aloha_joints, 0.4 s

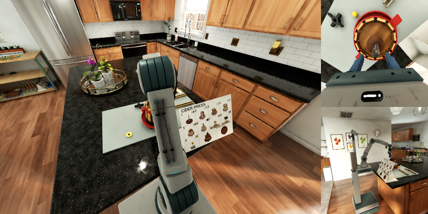R joints 7 25 -17 90 8 65 23, 559 -173 244, 1 0 -100, -75 -66 -1, 64. Torso joints 614. Base. Head -31 41. Camera -4 106 718, 65 -39 -66, -51 -86 0
[0.115, 0.438, -0.297, 1.579, 0.138, 1.131, 0.410, 0.59, 0.614, 0.000, 0.000, 0.000, -0.539, 0.715]

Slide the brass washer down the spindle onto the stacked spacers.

[-0.013, 0.379, -0.230, 1.777, 0.106, 0.994, 0.425, 0.68, 0.613, 0.000, 0.000, 0.000, -0.538, 0.715]
